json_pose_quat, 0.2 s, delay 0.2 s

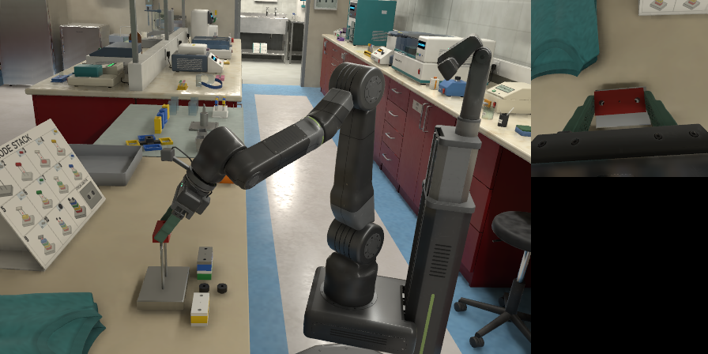R 471 341 168, 55 16 -82, 28 -96 0, 69. Base. Camera 65 1204 664, 20 -91 -37, -97 -23 4
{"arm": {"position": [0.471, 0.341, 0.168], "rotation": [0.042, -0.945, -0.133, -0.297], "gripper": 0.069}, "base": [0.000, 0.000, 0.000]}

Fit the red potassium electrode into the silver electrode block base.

{"arm": {"position": [0.471, 0.342, 0.160], "gripper": 0.064}}
